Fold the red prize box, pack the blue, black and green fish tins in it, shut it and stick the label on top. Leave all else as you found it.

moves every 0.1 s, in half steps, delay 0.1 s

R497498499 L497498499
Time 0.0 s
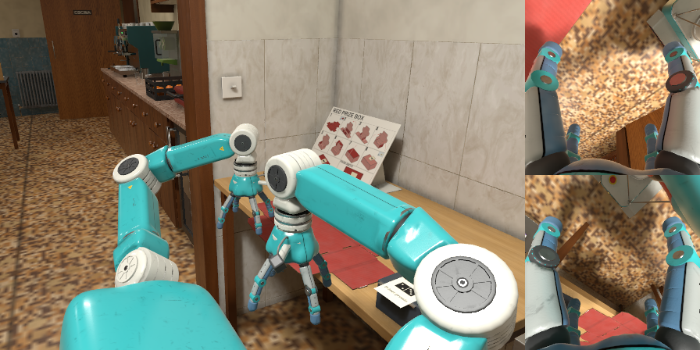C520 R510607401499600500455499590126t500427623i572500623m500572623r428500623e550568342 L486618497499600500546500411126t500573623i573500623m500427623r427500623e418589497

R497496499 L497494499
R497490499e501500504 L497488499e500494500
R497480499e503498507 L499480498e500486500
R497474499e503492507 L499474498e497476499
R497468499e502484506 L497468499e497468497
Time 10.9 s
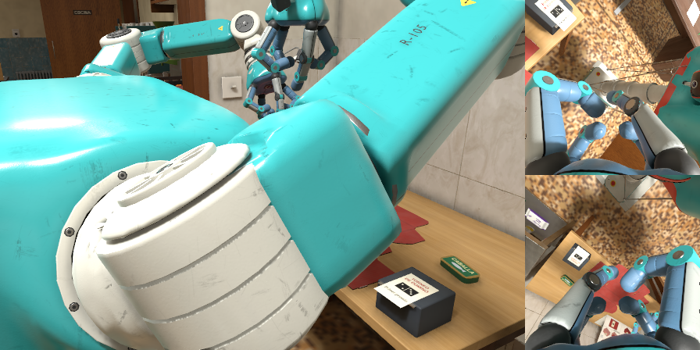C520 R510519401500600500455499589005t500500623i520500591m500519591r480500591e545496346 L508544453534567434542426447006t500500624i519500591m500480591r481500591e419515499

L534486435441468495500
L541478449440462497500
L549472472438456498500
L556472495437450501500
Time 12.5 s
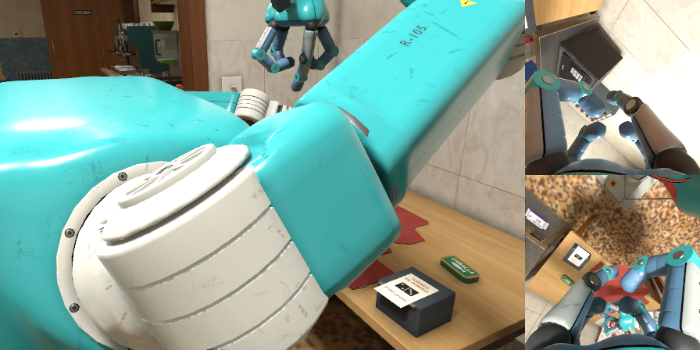C520 R510519401500600500455500589005t500500623i520500591m500519591r480500591e545496346 L542564474592539500498503600006t500500624i519500591m500480591r481500591e425547500

L464594492460474553500e520546490
L455588478462480553500e517546489
L448576470464484553500e514544488
L443566464466490552500e511542487
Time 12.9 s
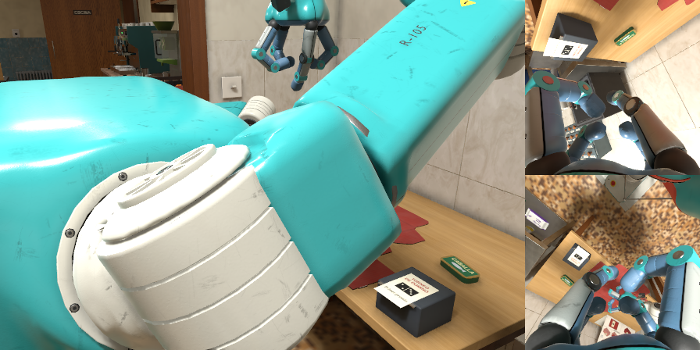C520 R510519401500600500455499589005t500500623i520500591m500519591r480500591e545496346 L532585470570571498476526593006t500500624i519500591m500480591r481500591e428557498

L441554461469494548500e511536487
L442544458474498545500e510534488
L445534459478502541500e510530488
L447526462478504536500e507528487
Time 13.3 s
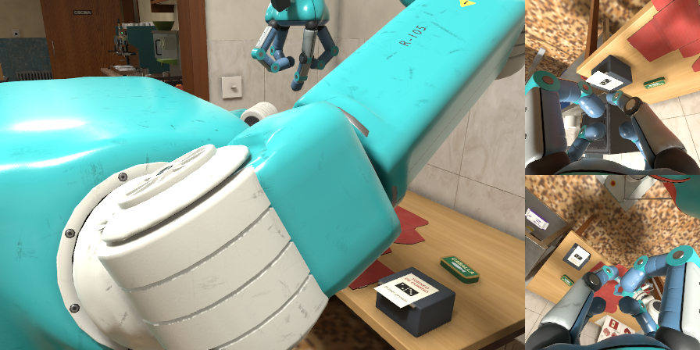C520 R510519401500600500455500589005t500500623i520500591m500519591r480500591e545496346 L519596461543589483463535586006t500500624i519500591m500480591r481500591e430564495

L451518467481504533500e505526488
L457512470484506526500e506522490
L465506476489506522500e507516492
L469504480490504516500e503514492
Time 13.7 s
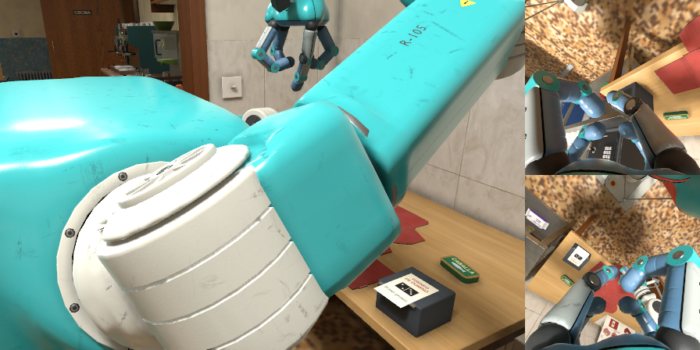C520 R510519401500600500455500589005t500500623i520500591m500519591r480500591e545497346 L509599454522593470459537583006t500500624i519500591m500480591r481500591e431569493

L479500486493504513500e502510495
L486498491495502507500
L494498497
hold
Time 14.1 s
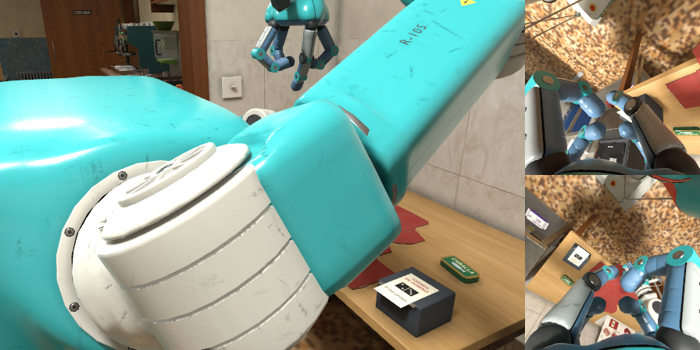C520 R510519401500600500455500589005t500500623i520500591m500519591r480500591e545496346 L506600452517593466458538583006t500500624i519500591m500480591r481500591e431571492

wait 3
L499496498
L497494499
hold
hold
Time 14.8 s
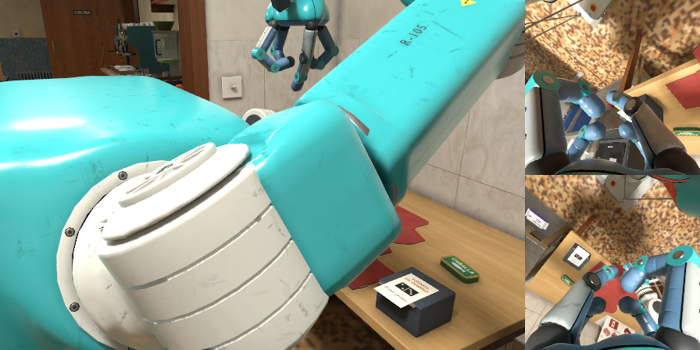C520 R510519401500600500455500589005t500500623i520500591m500519591r480500591e545496346 L506599452518593467458538583006t500500624i519500591m500480591r481500591e431570492

hold
B500500502
B500500508
B500500518
B500500528
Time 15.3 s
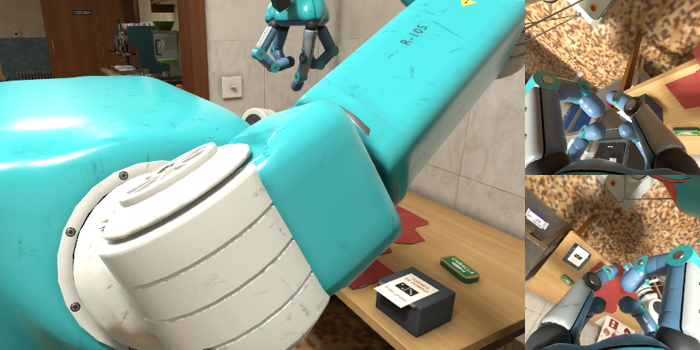C520 R509519402499600500454499589005t500500623i520500591m500519591r480500591e546496348 L505599453518593467456538582006t500500624i519500591m500480591r481500591e428570491

B500501535
R496498500 L497498499 B500502542
B500503549
L498498501 B500504556
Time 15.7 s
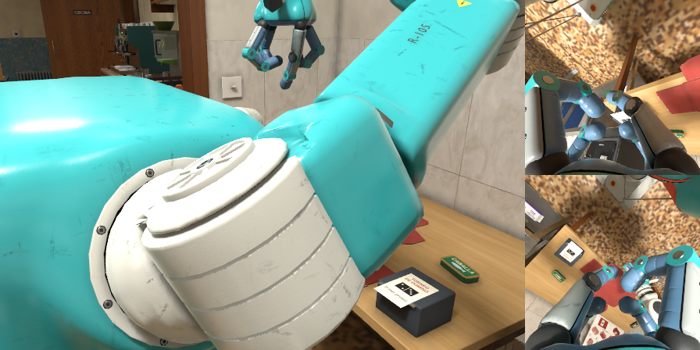C520 R504519407500600500445500583005t500500623i520500591m500519591r480500591e546496358 L495599457521593469448538577006t500500624i519500591m500480591r481500591e412570486

B500506561
B500508567
B500510571
B501512576
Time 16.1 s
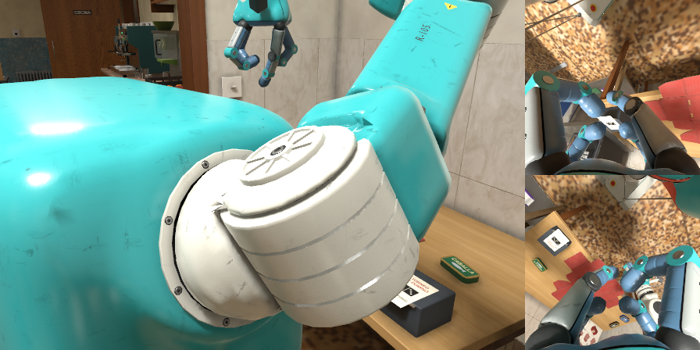C520 R494519415499600500429499570005t500500623i520500591m500519591r480500591e545496375 L474599462528593474433538564006t500500624i519500591m500480591r481500591e389570475

R498498500 L498498500 B501514579
B502517579
B503519580
B504521581
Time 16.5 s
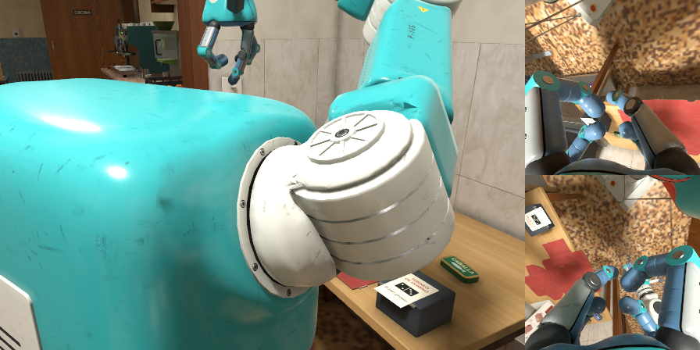C520 R480519422499600500414499550005t500500623i520500591m500519591r480500591e540496395 L448599462533593482420538546006t500500624i519500591m500480591r481500591e363570454

B504524575
B504526570
B504529568
B504531565
